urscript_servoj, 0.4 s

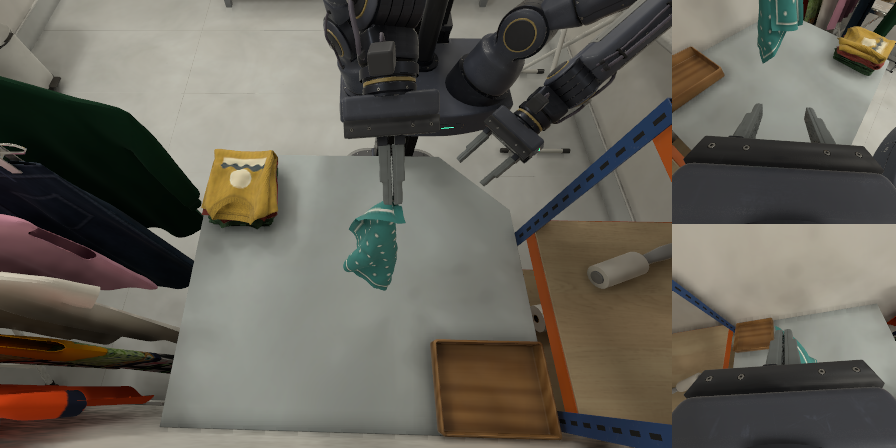R joints -37 14 -21 91 -34 32 34, 594 -149 432, 79 8 -61, 0 -99 -13, 1. L joints 50 27 61 138 -32 -4 -27, 396 60 206, 47 -67 -58, -82 -57 0, 61. Torso joints 535. Base. Camera 817 -208 817, -42 -3 -91, -3 100 -2
servoj([-0.6495, 0.2408, -0.3706, 1.5843, -0.5903, 0.5628, 0.5983]) # right
rq_move(252) # right
servoj([0.8729, 0.4676, 1.0560, 2.4052, -0.5571, -0.0656, -0.4786]) # left
rq_move(114) # left
set_torso([0.535])
set_base([0.000, 0.000, 0.0000])

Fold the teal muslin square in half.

servoj([-0.6490, 0.2427, -0.3695, 1.5821, -0.5886, 0.5636, 0.5970]) # right
rq_move(255) # right
set_base([0.000, 0.000, 0.0001])
